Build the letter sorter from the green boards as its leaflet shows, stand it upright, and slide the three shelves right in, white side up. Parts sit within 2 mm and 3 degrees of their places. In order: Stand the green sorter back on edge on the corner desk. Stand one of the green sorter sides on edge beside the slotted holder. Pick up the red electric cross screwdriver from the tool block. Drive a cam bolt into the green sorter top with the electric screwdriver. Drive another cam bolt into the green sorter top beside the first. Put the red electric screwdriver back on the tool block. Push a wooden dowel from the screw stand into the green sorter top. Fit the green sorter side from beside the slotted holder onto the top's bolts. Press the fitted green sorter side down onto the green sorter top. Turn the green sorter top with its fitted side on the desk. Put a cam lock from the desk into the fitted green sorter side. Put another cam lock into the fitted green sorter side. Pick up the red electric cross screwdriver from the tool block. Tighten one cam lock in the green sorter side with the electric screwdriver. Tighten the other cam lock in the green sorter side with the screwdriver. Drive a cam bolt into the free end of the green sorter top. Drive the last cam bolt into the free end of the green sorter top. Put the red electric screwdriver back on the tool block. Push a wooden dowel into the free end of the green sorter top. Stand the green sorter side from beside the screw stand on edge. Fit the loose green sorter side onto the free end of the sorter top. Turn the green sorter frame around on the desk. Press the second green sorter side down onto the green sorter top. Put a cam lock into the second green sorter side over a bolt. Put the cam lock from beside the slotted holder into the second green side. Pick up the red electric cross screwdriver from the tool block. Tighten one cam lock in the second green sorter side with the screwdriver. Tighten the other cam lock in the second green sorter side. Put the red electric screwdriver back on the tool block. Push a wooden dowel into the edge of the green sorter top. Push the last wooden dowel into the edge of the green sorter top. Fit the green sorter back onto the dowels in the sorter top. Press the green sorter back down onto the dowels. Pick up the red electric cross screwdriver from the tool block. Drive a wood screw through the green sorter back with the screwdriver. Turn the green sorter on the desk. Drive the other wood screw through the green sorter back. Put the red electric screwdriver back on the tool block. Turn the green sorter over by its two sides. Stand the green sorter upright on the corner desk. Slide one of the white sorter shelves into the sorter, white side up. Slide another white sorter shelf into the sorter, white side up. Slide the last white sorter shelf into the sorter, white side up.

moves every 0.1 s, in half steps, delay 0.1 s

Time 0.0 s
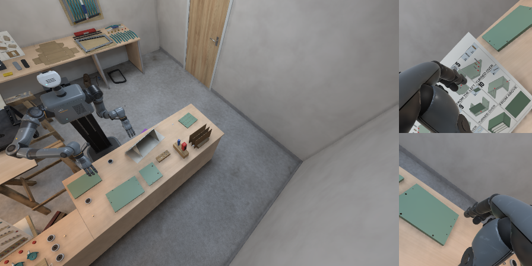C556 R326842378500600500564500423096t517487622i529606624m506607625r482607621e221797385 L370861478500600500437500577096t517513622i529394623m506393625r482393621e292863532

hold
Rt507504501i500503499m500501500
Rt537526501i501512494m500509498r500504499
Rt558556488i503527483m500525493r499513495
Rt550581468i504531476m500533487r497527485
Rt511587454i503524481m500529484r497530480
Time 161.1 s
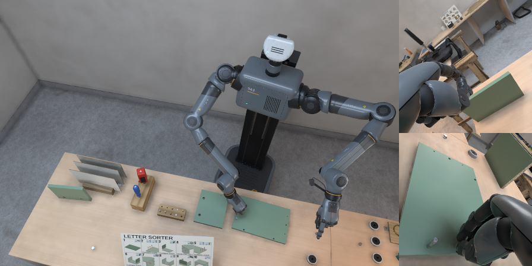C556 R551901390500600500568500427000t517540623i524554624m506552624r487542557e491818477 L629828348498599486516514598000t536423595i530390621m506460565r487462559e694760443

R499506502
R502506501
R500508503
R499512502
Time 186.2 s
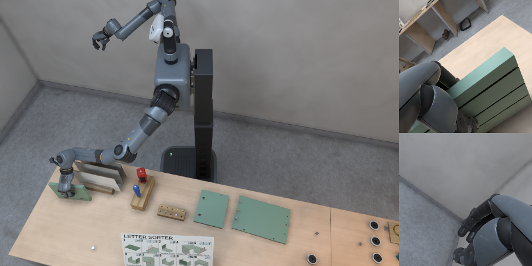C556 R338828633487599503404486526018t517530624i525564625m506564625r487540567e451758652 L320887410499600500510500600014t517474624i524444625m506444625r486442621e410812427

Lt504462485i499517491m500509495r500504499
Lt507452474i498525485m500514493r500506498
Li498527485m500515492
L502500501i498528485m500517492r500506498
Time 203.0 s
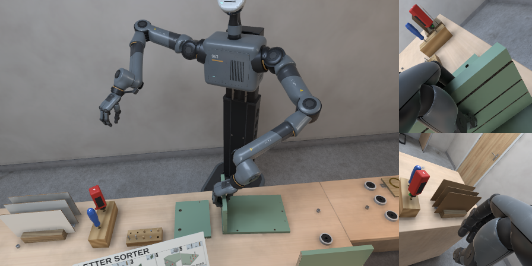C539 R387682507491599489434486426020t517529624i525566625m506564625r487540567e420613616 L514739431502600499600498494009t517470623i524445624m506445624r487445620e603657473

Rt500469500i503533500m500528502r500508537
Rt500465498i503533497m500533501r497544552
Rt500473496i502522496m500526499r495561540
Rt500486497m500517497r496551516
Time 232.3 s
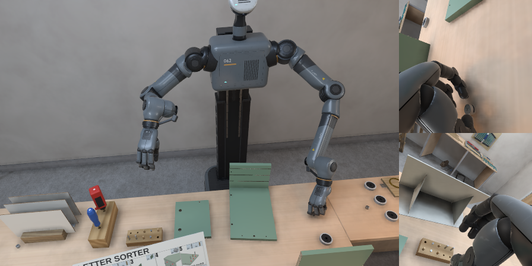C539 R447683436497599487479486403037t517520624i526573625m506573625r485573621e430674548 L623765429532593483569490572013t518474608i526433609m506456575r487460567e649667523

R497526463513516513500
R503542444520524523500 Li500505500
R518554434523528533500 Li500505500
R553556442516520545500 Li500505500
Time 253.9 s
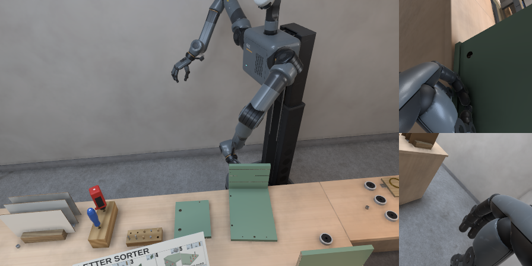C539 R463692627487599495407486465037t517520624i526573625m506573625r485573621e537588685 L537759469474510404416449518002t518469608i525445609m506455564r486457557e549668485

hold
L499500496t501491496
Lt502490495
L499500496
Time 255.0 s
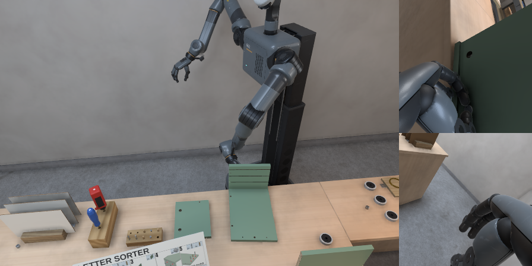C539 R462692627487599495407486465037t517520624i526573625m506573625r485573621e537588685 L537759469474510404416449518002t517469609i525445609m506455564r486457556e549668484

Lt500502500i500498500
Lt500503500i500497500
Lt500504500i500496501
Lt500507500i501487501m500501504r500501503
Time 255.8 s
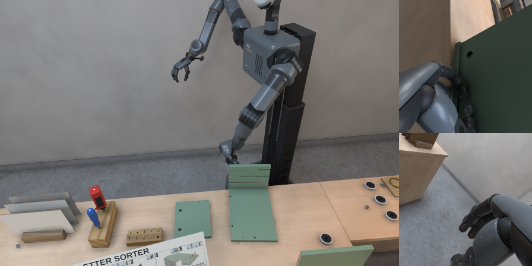C539 R462692627487599495407486465037t517520624i526573625m506573625r485573621e537588685 L537759469474510404416449518016t517475608i526430608m506456570r487458562e549668484

Lr500501504
Li500499502m500500502
Li500500501
L499502503i500501501
L501502512i500502501
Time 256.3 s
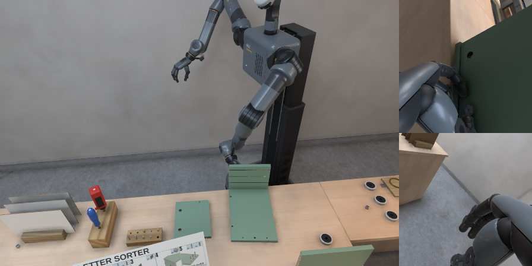C539 R462692627487599495407486465037t517520624i526573625m506573625r485573621e537588685 L537759469474510404416449518016t517475608i526428609m506456574r487459567e549668485

L498500518i500503500
L491496518i500503500
L482492512i500503500
L473492506i500502500
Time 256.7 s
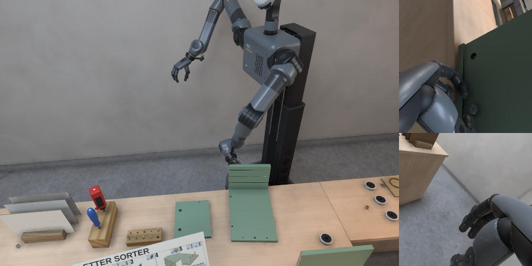C539 R462692627487599495407486465037t517520624i526573625m506573625r485573621e537588685 L536759472474510404416449518014t517475608i526431609m506456574r487459567e548669486

L473494499
L484496491
L495498489
L499500488
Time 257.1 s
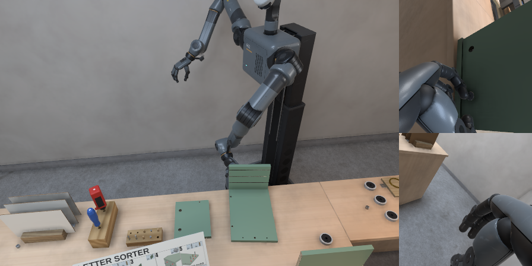C539 R462693627487599495407486465037t517520624i526573625m506573625r485573621e537588685 L531758471474510404416449518014t517475608i526433609m506456574r487459567e547668486

L499500488
L499500488
L499498488
Li500499500
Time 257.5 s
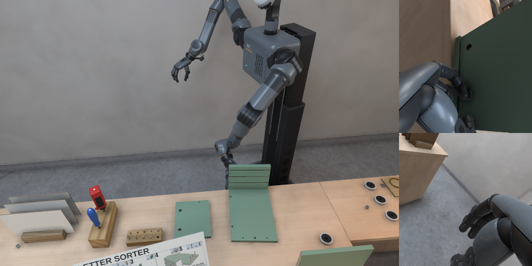C539 R463692627487599495407486465037t517520624i526573625m506573625r485573621e537588685 L531758469474510404416449518013t517475608i526434609m506456574r487459567e547668486

L499500496
hold
hold
hold
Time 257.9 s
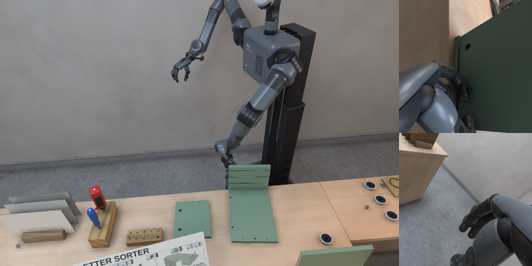C539 R463692627487599495407486465037t517520624i526573625m506573625r485573621e537588685 L531757469474510404416449518013t517475608i526433608m506456574r487459567e547667486

L501498519i500499501
L503494539
L504478553e486494512
L512464557498496501500e486486507
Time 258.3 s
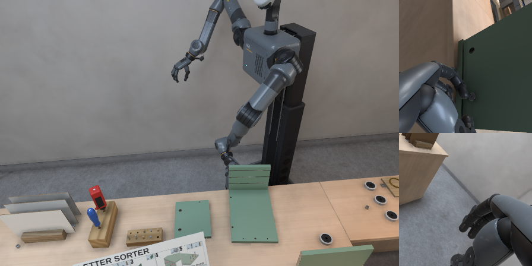C539 R462692627487599495407486465037t517520624i526573625m506573625r485573621e537588685 L531755476474510404416449518014t517475608i526432609m506456574r487459567e546667487

L540462545499486506500
L574470527498476511500
L596480512499468516500
L608486506497462517500
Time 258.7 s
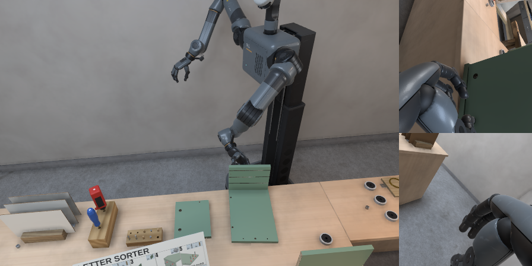C539 R462693627487599495407486465037t517520624i526573625m506573625r485573621e537588685 L543749483485508401418444508014t517475608i526432609m506456574r487459567e547665484

L613486503497460517500
L614486504498460518500
L611488507498462518500e553484454
L612488508495460518500e554484458
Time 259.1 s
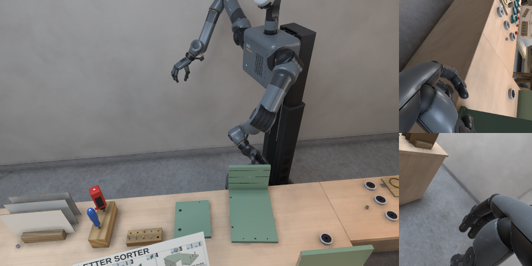C539 R462692627487599495407486465037t517520624i526573625m506573625r485573621e537588685 L569746484514507401427433485014t517475608i526432609m506456574r487459567e558664473

L612490508491458516500e559488462
L612492508487454516500e564486463
L610492509484450516500
L610494512483450514500
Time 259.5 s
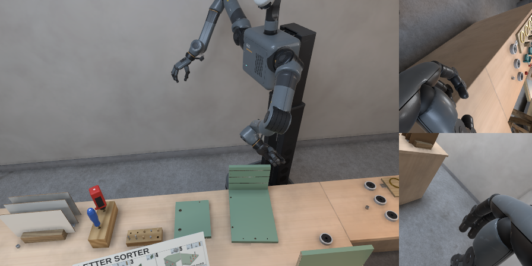C539 R462692627487599495407486465037t517520624i526573625m506573625r485573621e537589685 L595744487544503410444423470014t517475608i526432609m506456574r487459567e571660465

L611496514481448515500
L608496513481450515500
L599500510477450513500
L588504508473448511500
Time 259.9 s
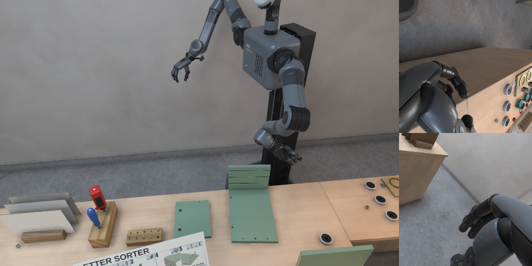C539 R462692627487599495407486465037t517520624i526573625m506573625r485573621e537589685 L620742491575498433466413465014t517475608i526432609m506456574r487459567e588655459

L578508507471448508500
L572510506470448506500
L573512504468448507500
L573512504467448508500
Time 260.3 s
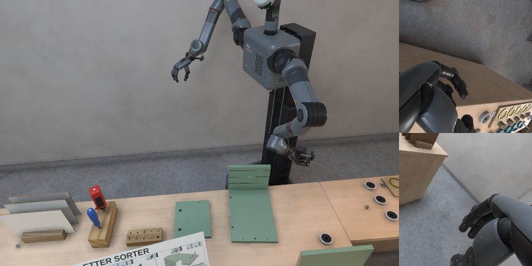C539 R462692627487599495407486465037t517520624i526573625m506573625r485573621e537589685 L640745494596491474485403478014t517475608i526432609m506456574r487459567e603648457

L569510501466448506500e538466498
L562508499465450502500
L555506496463452499500
L554504494463452499500
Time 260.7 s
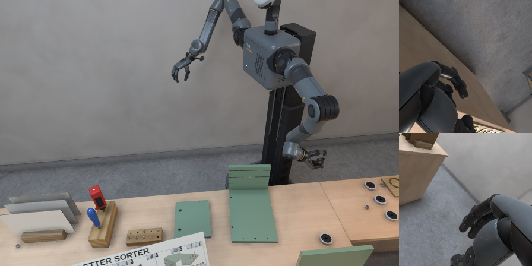C539 R463692627487599495407486465037t517520624i526573625m506573625r485573621e537589685 L654747496599491514491400502014t517475608i526432609m506456574r487459567e611642457

L555502492461452500500
L555500489460452498500
L553500486461452495500
L551498479459454494500
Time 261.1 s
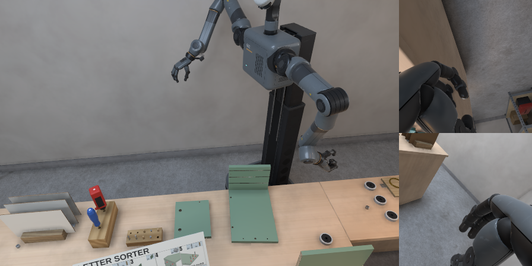C539 R463692627487599495407486465037t517520624i526573625m506573625r485573621e537588685 L665747495586499551483405527014t517475608i526432609m506456574r487459567e618635458

L549496476458456495500
L548496474457456493500
L546496471458456492500
L542496466458456492500
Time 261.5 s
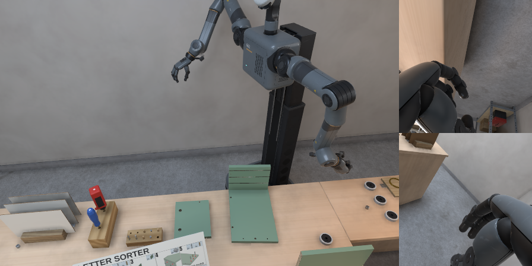C539 R462692627487599495407486465037t517520624i526573625m506573625r485573621e537588685 L674747491567513573468417545014t517475608i526432609m506456574r487459567e621631459

L536498461458458492500
L533500453456458492500
L528502445456458492500
L522506439456458492500
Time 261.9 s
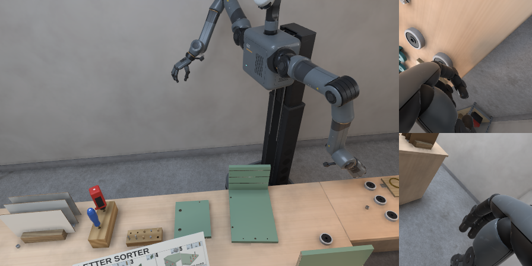C539 R463692627487599495407486465037t517520624i526573625m506573625r485573621e537588685 L681748482543535583446436555014t517475608i526432609m506456574r487459567e623627460

L515508437456458492500
L511508434456460492500
L508508427454460490500
L504508420453460491500
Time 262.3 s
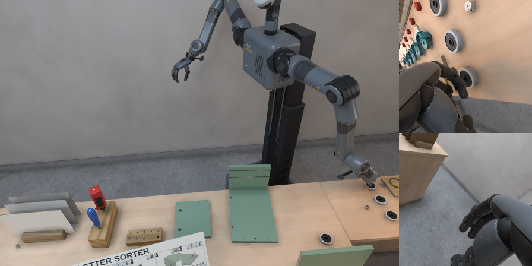C539 R463692627487599495407486465037t517520624i526573625m506573625r485573621e537588685 L684750468520561577425459552014t517475608i526432609m506456574r487459567e624627460

L495510411454460493500
L490512407454462493500
L487512410455464494500
L488510419458468495500e489514495
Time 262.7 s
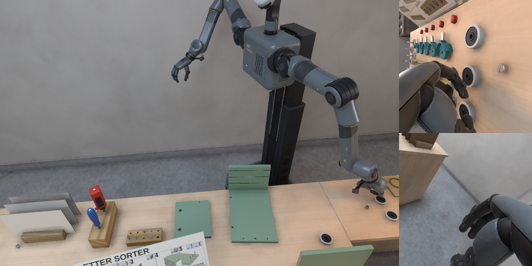C539 R463692627487599495407486465037t517520624i526573625m506573625r485573621e537588685 L681754445502586551408482534014t517475608i526432609m506456574r487459567e623629460

L493506440468476495500e487514495
L493504458479484497500e493510497
L496504481489492498500
hold
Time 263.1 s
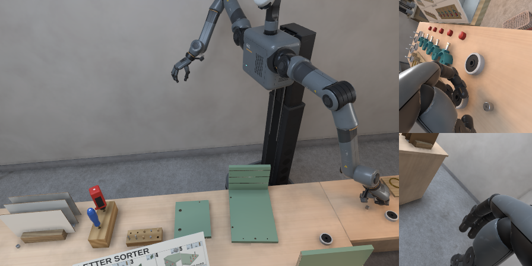C539 R462692627487599495407486465037t517520624i526573625m506573625r485573621e537589685 L680755434499594535403490524014t517475608i526432609m506456574r487459567e622632459

L500500500500500500500
hold
hold
L501514502
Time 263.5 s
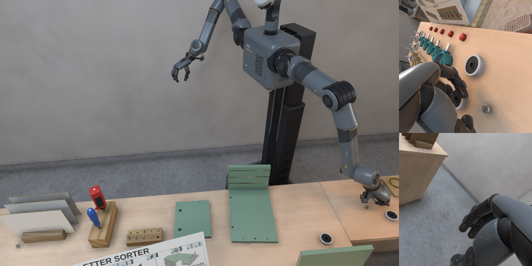C539 R463692627487599495407486465037t517520624i526573625m506573625r485573621e537588685 L680755434499594535403490524014t517475608i526432609m506456574r487459567e622632459

L503528501502500499500
L503534501
L502532499
L502528499
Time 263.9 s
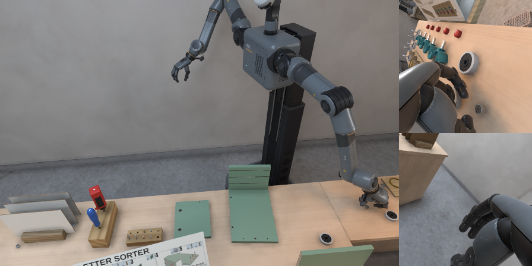C539 R463692627487599495407486465037t517520624i526573625m506573625r485573621e537588685 L680761434499593536403490524014t517475608i526432609m506456574r487459567e621637459

L500520500500498500500
L498510501
hold
hold
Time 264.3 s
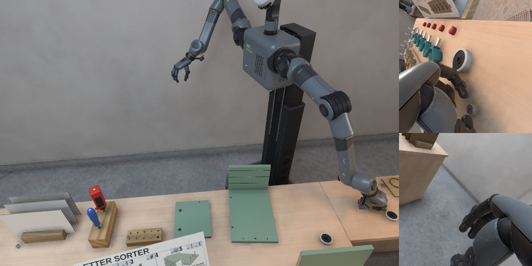C539 R463692627487599495407486465037t517520624i526573625m506573625r485573621e537588685 L680765434499593536403490523014t517475608i526432609m506456574r487459567e621642459

hold
L500502500
L500506500
L500508500
L500508500
L502508499
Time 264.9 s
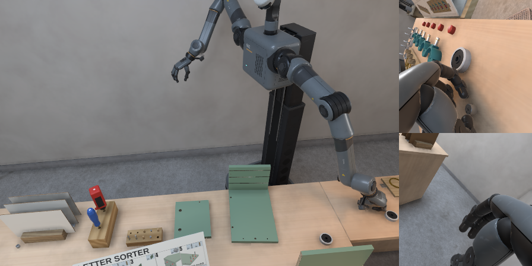C539 R463692627487599495407486465037t517520624i526573625m506573625r485573621e537588685 L680766434499593536403490523014t517475608i526432609m506456574r487459567e621644460

L500500500
Li500499500
hold
hold
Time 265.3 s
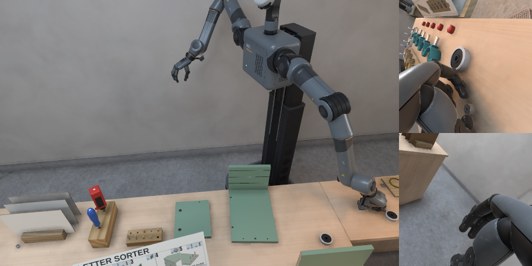C539 R462692627487599495407486465037t517520624i526573625m506573625r485573621e537589685 L680766434499593536403490523014t517475608i526433609m506456574r487459567e621644460

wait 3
L499498498
L498496497
L498494497
L498496497
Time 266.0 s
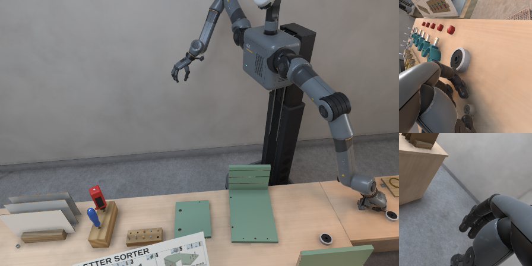C539 R463692627487599495407486465037t517520624i526573625m506573625r485573621e537588685 L680766434499593536403490523014t517475608i526433609m506456574r487459567e621643460

hold
hold
hold
Lt500495500i500505500
hold
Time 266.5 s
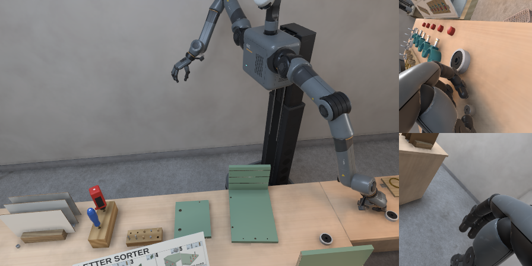C539 R463692627487599495407486465037t517520624i526573625m506573625r485573621e537588685 L680765434499593536403490523012t517474608i526434609m506456574r487459567e621643459

Li500505500
Lt500498500i500505500
Li500505500
Lt500499500i500505500
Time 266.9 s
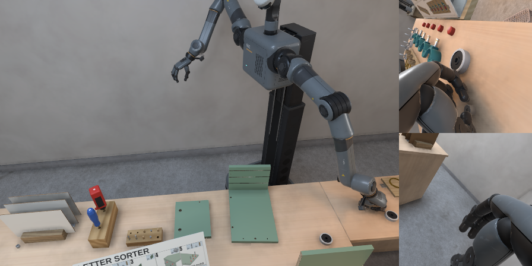C539 R463692627487599495407486465037t517520624i526573625m506573625r485573621e537588685 L680765434499593536403490523005t517469608i525440609m506456574r487459567e621643459

Lt500498500i500505500
Lt500496500i500505500
Lt500501500i500502500
Lt501498498i500502498r500500499
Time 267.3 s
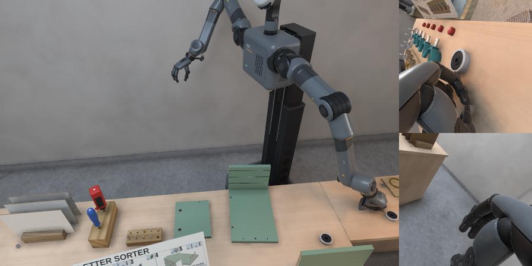C539 R462692627487599495407486465037t517520624i526573625m506573625r485573621e537588685 L680765434499593536403490523002t517469608i525444610m506456574r487459567e621643459

Lt501495497i500504497m500500497r500500497
L500500500t501494497
Lt501492497i500506497m500500497r500500497
Li500507496m500500497r500500497
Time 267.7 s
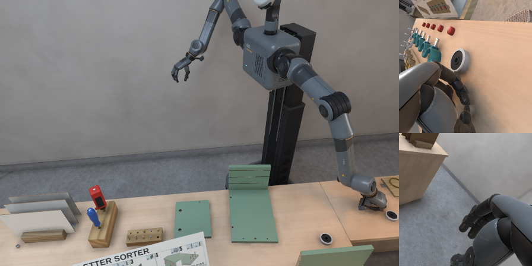C539 R463692627487599495407486465037t517520624i526573625m506573625r485573621e537589685 L680765434499593536403490523002t517469608i525444609m506456572r487459564e621643459

Lt501491497i499508496m500500497r500500497
Lm500500497r500500497
hold
Lm500500497r500499497
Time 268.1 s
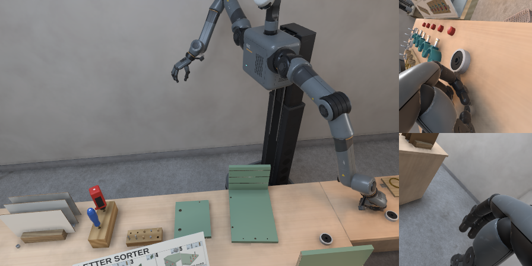C539 R463692627487599495407486465037t517520624i526573625m506573625r485573621e537588685 L680765434499593536403490523002t517468608i525444609m506456568r487459560e621643459

hold
hold
Lt502491496m500500497r500499498
hold
L500494500
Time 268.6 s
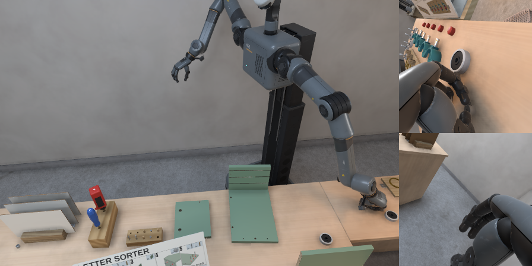C539 R463692627487599495407486465037t517520624i526573625m506573625r485573621e537588685 L680765434499593536403490523002t517468608i525444609m506456565r487458557e621643459

L500486500
L500476500
L501466502
L502456506503502501500
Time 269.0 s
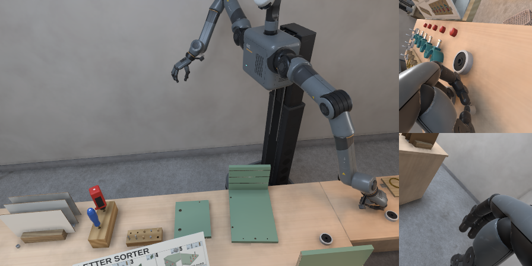C539 R463692627487599495407486465037t517520624i526573625m506573625r485573621e537588685 L680761434499593536403490523002t517468608i525444609m506456563r486458556e621637459

L499442513506506501500
L501448526516516501500
L504472545532528500500
L503494558544538501500
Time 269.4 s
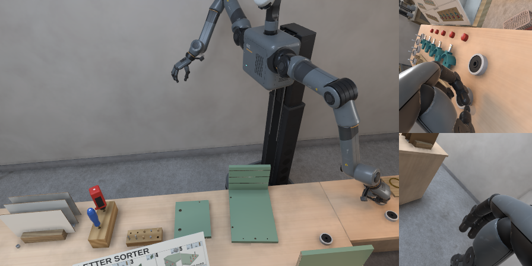C539 R462692627487599495407486465037t517520624i526573625m506573625r485573621e537588685 L680751438502590544406487531002t517468608i525444609m506456563r486458556e623627460

L502502564547540502500
L502504567547540502500
L501502569546540503500
L500500563544540501500
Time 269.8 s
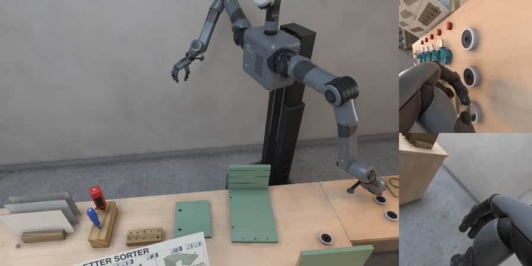C539 R463692627487599495407486465037t517520624i526573625m506573625r485573621e537588685 L681750453519570569419471551002t517468608i525444609m506456563r486458556e623627460

L497500553544542501500
L494500545546542503500
L493498543546542503500
L491498543546542503500
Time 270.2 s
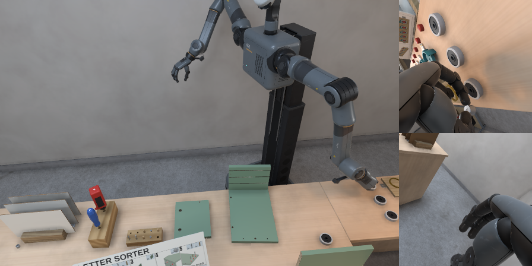C539 R463692627487599495407486465037t517520624i526573625m506573625r485573621e537588685 L681749465542544579438450561002t517468608i525444609m506456563r486458556e622629460

L488498542544540504500
L483498538544540504500
L480500531544542501500e485518496
L478502525543542500500e482522495
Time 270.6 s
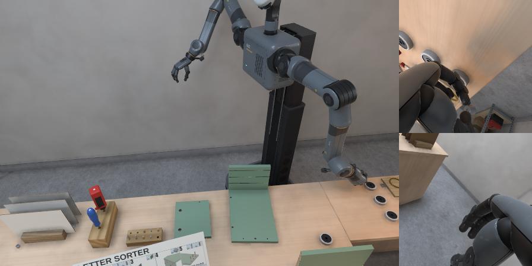C539 R463692627487599495407486465037t517520624i526573625m506573625r485573621e537588685 L679748474566519573459429556002t517468608i525444609m506456563r486458556e621632459

L474504518542542501500e488522496
L472502516543542500500e485522496
L471502515543542500500
L470502513543544500500
